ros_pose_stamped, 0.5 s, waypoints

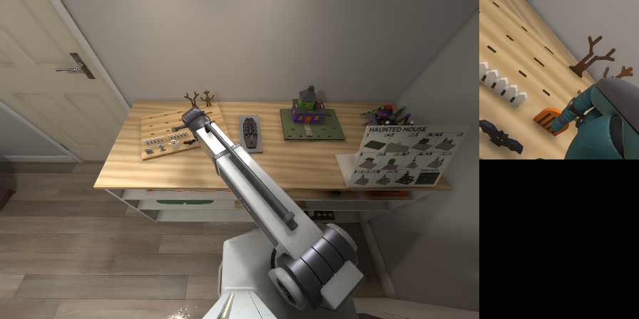R 635 392 103, 1 0 -100, 96 28 1, 13, tips 21 23 122, 21 73 123, 5 29 74, -8 26 70, -17 29 63. Base. Head 0 57. Camera 23 172 799, 54 0 -84, 0 -100 0
pose: {position: {x: 0.6352, y: 0.3918, z: 0.1031}, orientation: {x: 0.602, y: 0.798, z: 0.001, w: 0.004}}
gripper: {position: 0.0133}
thumb: {thumb_x: 0.0209, thumb_y: 0.0228, thumb_z: 0.1221}
index: {index_x: 0.0207, index_y: 0.0735, index_z: 0.1231}
middle: {middle_x: 0.0055, middle_y: 0.0288, middle_z: 0.0736}
ring: {ring_x: -0.0081, ring_y: 0.0261, ring_z: 0.0702}
little: {little_x: -0.0175, little_y: 0.0288, little_z: 0.0631}
base: {forward: 0.0000, left: 0.0000, turn_left: 0.000}
head: {pan: 0.000, tilt: 1.000}

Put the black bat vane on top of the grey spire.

pose: {position: {x: 0.6224, y: 0.4317, z: 0.0751}, orientation: {x: 0.592, y: 0.806, z: 0.002, w: -0.001}}
gripper: {position: 0.0131}
thumb: {thumb_x: 0.0208, thumb_y: 0.0227, thumb_z: 0.1221}
index: {index_x: 0.0211, index_y: 0.0740, index_z: 0.1231}
ring: {ring_x: -0.0084, ring_y: 0.0256, ring_z: 0.0685}
little: {little_x: -0.0167, little_y: 0.0295, little_z: 0.0644}
base: {forward: 0.0000, left: 0.0001, turn_left: 0.000}
